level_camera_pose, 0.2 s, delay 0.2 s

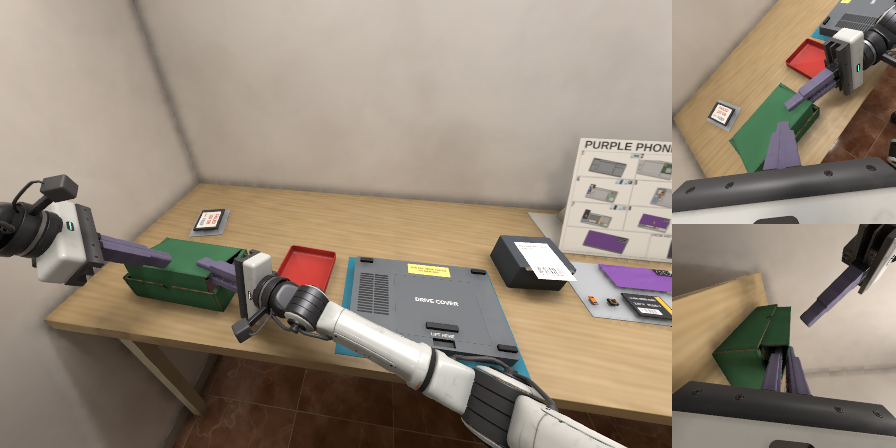R -276 409 377, -88 11 46, 4 -96 29, 8. L -334 358 348, 36 79 50, 61 21 -77, 0. Base. Head -8 38. Camera 499, 0 61 79, 100 0 0
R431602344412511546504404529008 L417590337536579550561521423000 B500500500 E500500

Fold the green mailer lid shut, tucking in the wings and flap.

R431601344412511546503405530024 L416594342535579550561521424000
